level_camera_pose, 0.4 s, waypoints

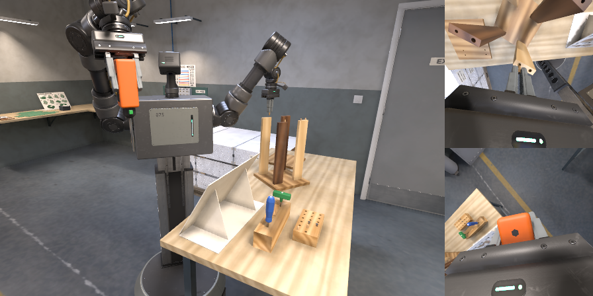R -219 34 582, 23 90 -37, -85 0 -52, 42. L 278 216 1431, 0 100 0, -75 0 -67, 6. Base. Camera 636, 0 30 95, 100 -1 0
R445509396523590463415500448042 L569554608500600500425500433006 B500500500

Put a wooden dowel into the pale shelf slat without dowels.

R445508396523590463415500448032 L569558608500600500426500433000
